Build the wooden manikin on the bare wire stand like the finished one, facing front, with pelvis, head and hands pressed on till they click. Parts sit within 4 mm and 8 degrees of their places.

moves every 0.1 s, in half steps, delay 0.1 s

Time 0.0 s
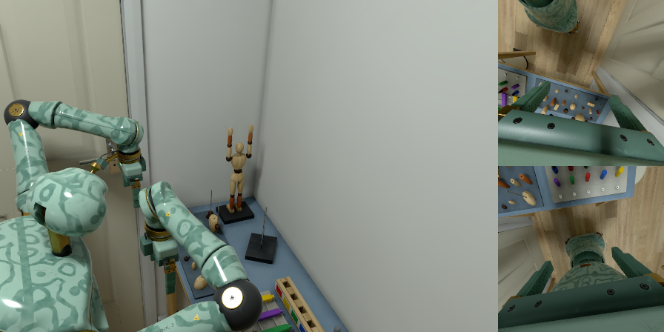C532 R460702442500600499548499412110e505661388 L421703524500600500452500587110e349642525

hold
R498496499 L498496499
R498490499e495486494 L498490499e499484492
R498482499e490472490 L498482499e499468484
R497474498e488462486 L497474498e500458483
R497468498501500498500e486456485 L497468498e499452484
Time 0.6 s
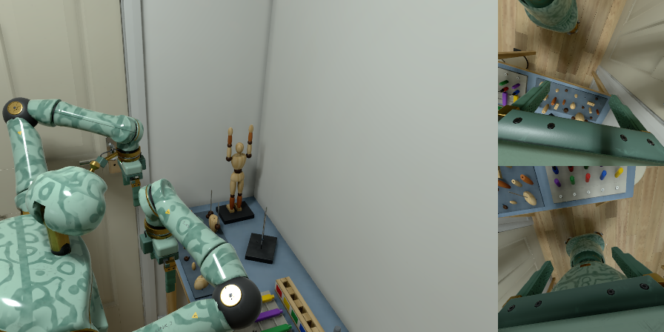C532 R459699442500600499548499412110e503656386 L421700524500600500451500587110e349637522

R498462499e483450486 L498460499501500498500e499446484
R498454499e482446484 L498454499e499444484
R498448499e480444483 L498448499e499444484
R498448499e482446484 L500448497e500446486
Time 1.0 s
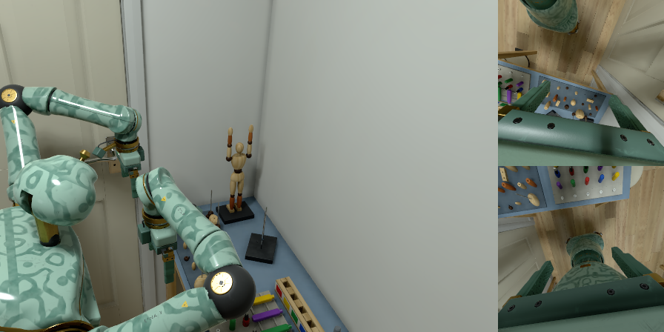C532 R459690442501600500548499412110e499644383 L421691524500600500451500587110e348625519

R500454500e482450487 L500454500e501448488
R500460500e485454490 L498460499e500452493
R500460500e485454490 L498460499e499452494
R498458499e485452490 L500456500e502450494
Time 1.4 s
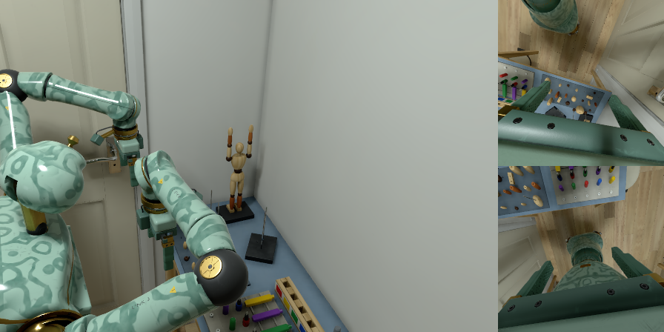C532 R459681442501600499548499412110e496634381 L421682524500600500452500588110e349614517

R498456499e485450490 L500456500e502450494
R500456500e485452490 L498456499e500452493
R500454500e485452490 L500454500e500452493
R500456500e487452491 L500456500e502452494
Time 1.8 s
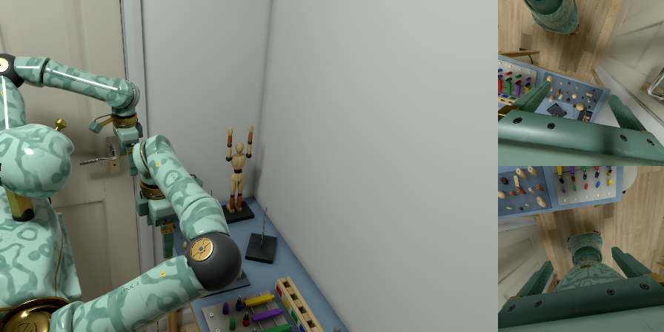C532 R459671442501600499548499412110e492623379 L421672524500600500452500587110e349603515

R498456499e487454491 L498456499e501454496
R498458499e489454492 L500458500e501454496
R500456500e487452491 L501456498e502452494
R501456498e489454492 L501456498e502454494
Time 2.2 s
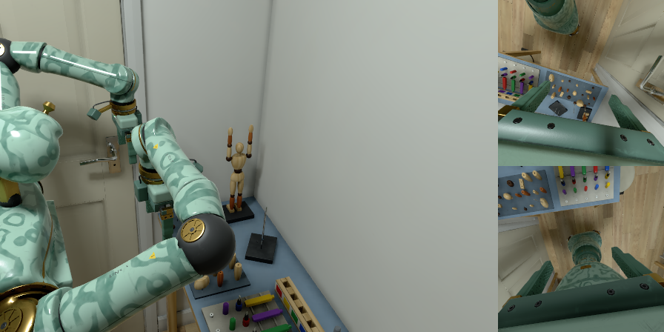C532 R459662442501600499548499412110e489613377 L421663524500600500452500587110e349593514

R501458498e490456493 L498458499e501456496
R500458500e489454495 L498458499e501456496
R499458502e489454495 L500458500e501456496
R500458500e489456495 L500458500e502456497
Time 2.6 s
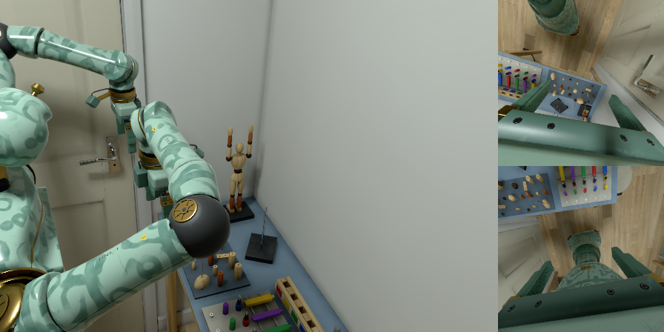C532 R459653442501600499548499412110e487603376 L421654524500600500452500587110e350584513

R500458500e492456494 L500458500e502456497
R500456500e489454495 L500456500e501454496
R498458499e491456496 L500458500e502456497
R498460499e492458494 L500458500e501458498
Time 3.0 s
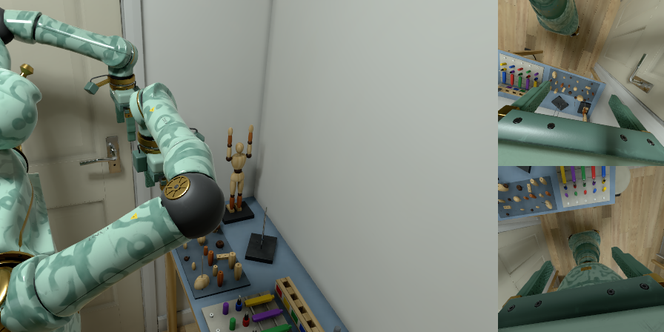C532 R459644442501600499548499412110e485594375 L421645524500600500452500588110e350574512

R500458500e492456494 L500458500e501458498
R500458500e493456495 L498458499e502456497
R500458500e493456495 L498458499e502456497
R500456500e491454496 L500456500e502456497
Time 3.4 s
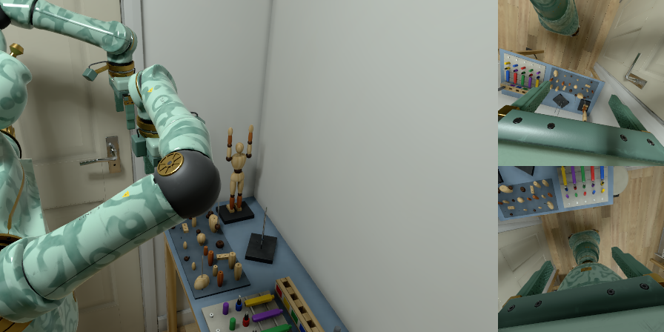C532 R459635442501600499548499412110e483584374 L421636524500600500452500587110e350565512

R500456500e492454497 L501456498e504458498
R500458500e493456495 L501460498499500502500e503458500
R500460500e495456497 L500460500e503458500
R500462500e495458497 L500460500e501458498
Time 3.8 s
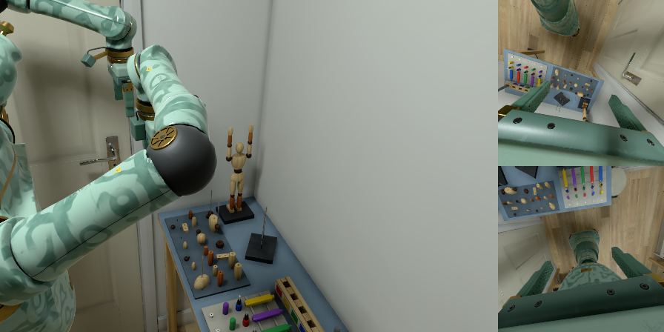C532 R459626442501600499548499412110e482575374 L421627524500600500452500587110e351556512

R498464499e497460498 L500464500e500460500
R500470497e500464497 L498470499e500462503
R501478498e500472497 L500478500e499472502
R500486500e498484499 L500488500e500484500
